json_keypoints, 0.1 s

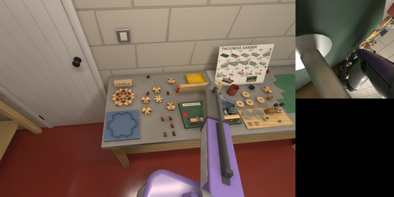R 626 -171 47, -88 -46 -15, 47 -78 -41, 6, tips 18 30 104, 18 66 105, 6 36 87, -9 32 78, -18 32 71. Base. Camera 27 196 829, 57 20 -80, 33 -94 0
{"arm": {"points": [731.7, -116.5, 64.5, 620.1, -160.9, 52.0, 632.6, -181.5, 41.2], "thumb": [17.7, 29.9, 103.5], "index": [17.9, 66.1, 105.1], "middle": [6.2, 36.4, 86.8], "ring": [-8.6, 31.5, 78.4], "little": [-18.5, 32.1, 70.5]}, "base": [0.0, 0.0, 0.000]}

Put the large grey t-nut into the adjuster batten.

{"arm": {"points": [730.3, -116.2, 64.2, 616.9, -157.7, 53.3, 633.4, -184.6, 39.3], "thumb": [17.7, 22.9, 105.5], "index": [16.9, 69.1, 105.1], "middle": [6.6, 36.0, 86.9], "ring": [-8.7, 31.3, 77.4], "little": [-18.2, 32.3, 71.1]}, "base": [0.0, 0.1, 0.000]}
